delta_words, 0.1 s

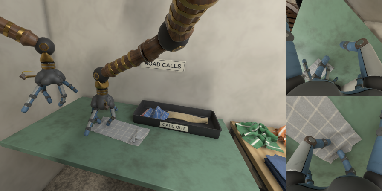R -206 462 722, 0 100 -1, -94 0 34, 36, tips 0 -28 179, 145 0 158, 0 28 179, -146 0 158. L -457 338 702, 0 100 0, -93 0 36, 55, tips 0 37 179, 146 0 157, 0 -37 179, -146 0 157. Base. Camera 485, 2 36 93, 100 -6 0

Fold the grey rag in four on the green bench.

R down 2 near 1 open 1t500500500i500500500m500500500r500500500 L right 0 open 1t500500500i500500500m500500500r500500501 B500500500
